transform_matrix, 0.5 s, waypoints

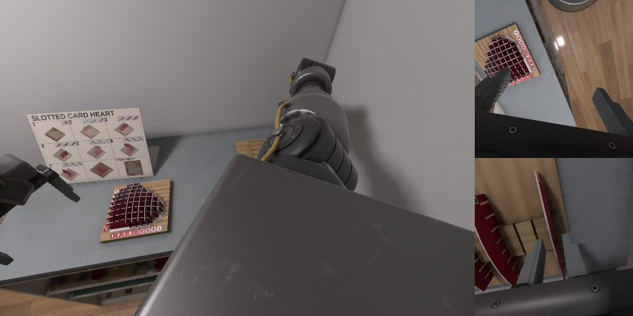R 141 -888 76, 0 0 -100, 57 -82 0, 24. L 454 -56 394, 0 0 -100, 0 100 0, 110. Base. Head -66 49. Camera 82 -71 730, 27 -60 -75, -91 -41 0
right matrix: 0.824 0.566 -0.002 0.141 0.566 -0.824 -0.002 -0.888 -0.002 0.001 -1.000 0.076; gripper: 0.024
left matrix: -1.000 0.000 -0.001 0.454 0.000 1.000 0.001 -0.056 0.001 0.001 -1.000 0.394; gripper: 0.110
base: 0.000 0.000 0.000
head: -1.144 0.855

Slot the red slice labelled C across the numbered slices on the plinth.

right matrix: 0.828 0.560 -0.003 0.141 0.560 -0.828 0.001 -0.889 -0.002 -0.003 -1.000 0.077; gripper: 0.000
left matrix: -1.000 0.000 -0.001 0.453 0.000 1.000 0.001 -0.056 0.001 0.001 -1.000 0.394
